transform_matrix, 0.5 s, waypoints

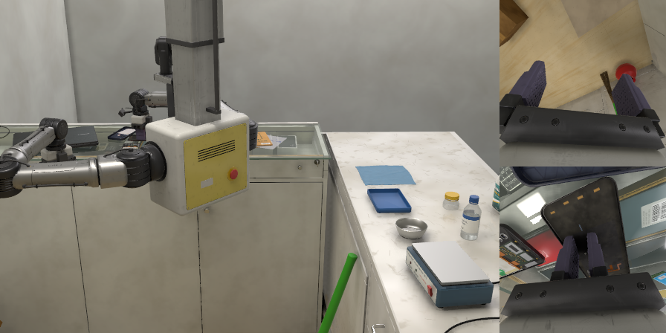R 694 -234 15, 1 1 -100, 53 -85 -1, 16. L 429 291 57, 0 0 -100, 0 -100 0, 94. Base. Camera -1476 1177 866, 67 -64 -36, -69 -72 -1
right matrix: 0.849 0.529 0.012 0.694 0.529 -0.849 0.013 -0.234 0.017 -0.005 -1.000 0.015; gripper: 0.016
left matrix: 1.000 0.000 0.000 0.429 0.000 -1.000 0.000 0.291 0.000 0.000 -1.000 0.057; gripper: 0.094
base: 0.000 0.000 0.000

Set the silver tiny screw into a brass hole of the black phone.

right matrix: 0.849 0.528 0.012 0.693 0.528 -0.849 0.014 -0.234 0.017 -0.006 -1.000 0.013
